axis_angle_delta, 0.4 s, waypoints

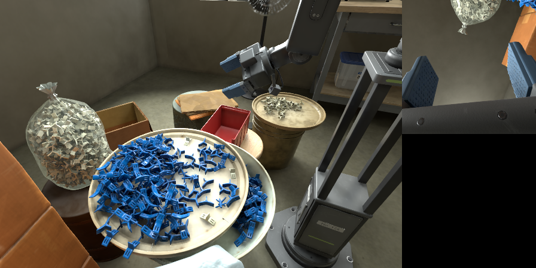R 418 122 858, 85 12 -51, -38 81 -45, 82. Camera 257 641 1086, 34 -72 -61, -91 -42 -2

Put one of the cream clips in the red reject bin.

position: 3.3 1.6 -5.3; rotation: -0.44 0.64 0.63 17.5; gripper: 6.7
